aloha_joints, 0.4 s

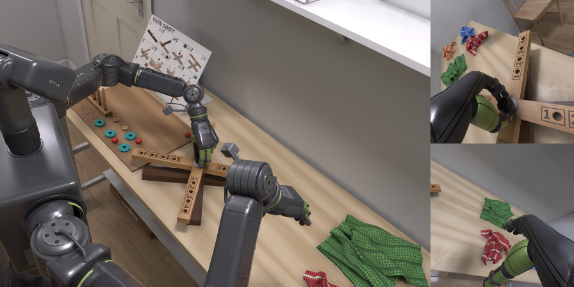R joints 87 66 -50 112 -103 98 -140, 459 -316 366, 0 0 -100, 100 0 0, 96, tips 15 -12 123, 21 106 124, 4 106 125, -13 107 122, -28 104 102. L joints 81 41 -91 80 116 -61 -61, 515 142 114, 1 0 -100, -1 100 0, 27, tips 16 -26 124, 24 -68 126, 7 -68 125, -10 -43 56, -22 -42 51. Torso joints 429. Base. Camera 74 -659 1023, 39 63 -67, 89 -45 9
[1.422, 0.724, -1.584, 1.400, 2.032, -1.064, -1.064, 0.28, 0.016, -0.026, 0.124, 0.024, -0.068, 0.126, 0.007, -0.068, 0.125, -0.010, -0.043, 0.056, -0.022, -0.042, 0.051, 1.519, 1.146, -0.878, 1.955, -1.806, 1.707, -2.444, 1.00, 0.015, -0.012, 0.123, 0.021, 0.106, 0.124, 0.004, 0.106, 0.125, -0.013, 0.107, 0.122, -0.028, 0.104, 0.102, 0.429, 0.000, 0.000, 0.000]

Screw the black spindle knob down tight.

[1.421, 0.432, -1.549, 0.948, 2.114, -1.641, -1.846, 0.12, 0.015, -0.040, 0.121, 0.023, -0.059, 0.123, 0.006, -0.060, 0.123, -0.011, -0.043, 0.056, -0.022, -0.042, 0.051, 1.524, 1.144, -0.877, 1.954, -1.804, 1.713, -2.443, 1.00, 0.015, -0.012, 0.123, 0.021, 0.106, 0.124, 0.004, 0.106, 0.125, -0.013, 0.107, 0.122, -0.028, 0.104, 0.102, 0.427, 0.000, 0.000, 0.000]
